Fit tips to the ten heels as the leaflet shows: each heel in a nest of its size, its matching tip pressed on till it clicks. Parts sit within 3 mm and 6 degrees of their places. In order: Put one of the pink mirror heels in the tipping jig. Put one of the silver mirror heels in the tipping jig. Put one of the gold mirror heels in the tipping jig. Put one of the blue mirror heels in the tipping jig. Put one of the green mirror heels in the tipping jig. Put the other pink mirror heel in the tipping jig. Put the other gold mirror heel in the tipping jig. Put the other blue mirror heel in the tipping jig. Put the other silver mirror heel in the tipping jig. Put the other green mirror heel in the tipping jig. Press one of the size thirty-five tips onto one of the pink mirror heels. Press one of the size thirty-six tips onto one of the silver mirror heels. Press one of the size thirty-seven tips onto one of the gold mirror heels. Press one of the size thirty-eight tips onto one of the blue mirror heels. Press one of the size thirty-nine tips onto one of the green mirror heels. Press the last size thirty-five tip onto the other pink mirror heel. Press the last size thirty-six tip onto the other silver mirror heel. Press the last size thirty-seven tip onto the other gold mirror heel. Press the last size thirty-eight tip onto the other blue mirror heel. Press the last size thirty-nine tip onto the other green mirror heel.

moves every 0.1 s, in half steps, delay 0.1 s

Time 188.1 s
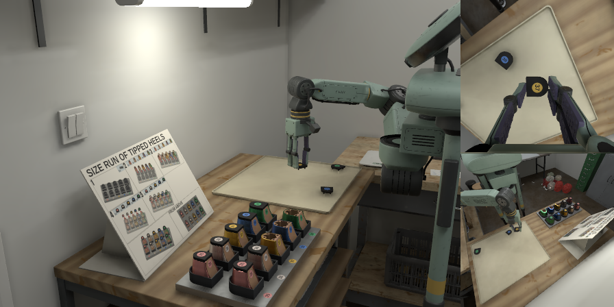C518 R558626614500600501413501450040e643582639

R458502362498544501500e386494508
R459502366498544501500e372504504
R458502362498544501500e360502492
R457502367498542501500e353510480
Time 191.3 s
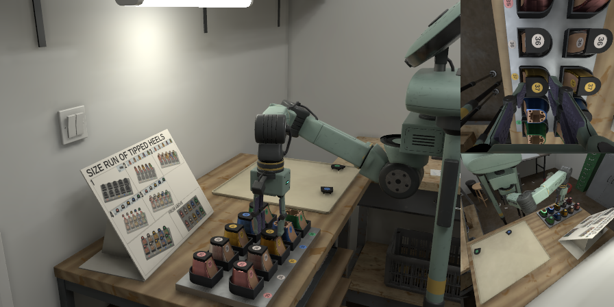C518 R524633507500600500411500546042e547585593

R500536500
hold
hold
hold
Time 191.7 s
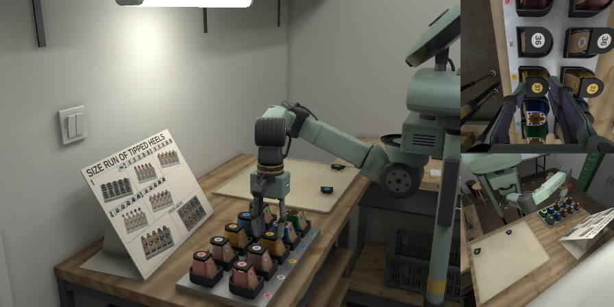C518 R524635507500600500411500546042e547586593

R500514500499500498500
R500504500
R500502500500500500500
R502500499500500500515
hold
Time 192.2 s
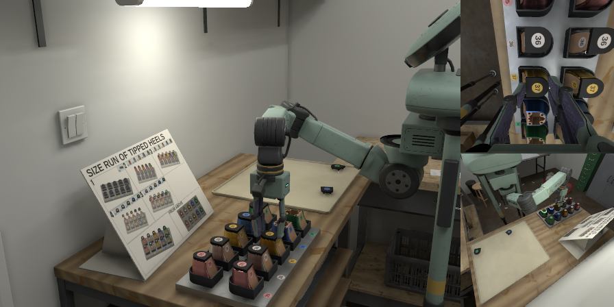C518 R524635507500600500411500546042e547585593

R500500500
hold
hold
hold
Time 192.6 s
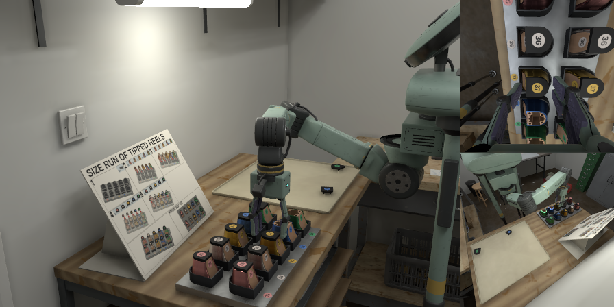C518 R524634507500600500411500545057e547585593

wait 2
R508484512
R515470529
R532470560500494500500
R544482587500484500505
